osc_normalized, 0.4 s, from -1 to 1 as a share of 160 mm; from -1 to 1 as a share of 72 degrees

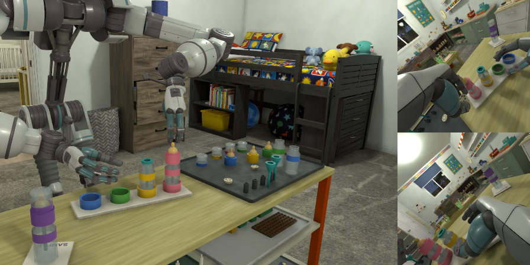R 557 -131 99, 64 73 -25, 75 -66 0, 73, tips 21 11 154, 30 104 155, 6 105 154. L 586 78 170, 0 0 -100, -85 52 0, 20, tips 22 -37 153, 31 -77 154, 5 -78 154. Base. Camera 1442 -705 509, -66 70 -27, 72 69 4

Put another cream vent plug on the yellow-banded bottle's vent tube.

[0.000, 0.000, 0.000, 0.000, 0.000, 0.000, -0.23, 0.000, 0.000, 0.000, 0.000, 0.000, 0.000, 0.000, 0.000, 0.000, 0.082, -0.573, 0.021, 0.001, 0.006, -0.033, 0.92, -0.001, 0.042, 0.024, -0.002, -0.027, 0.017, 0.002, -0.010, 0.004, 0.000, 0.000, 0.000]
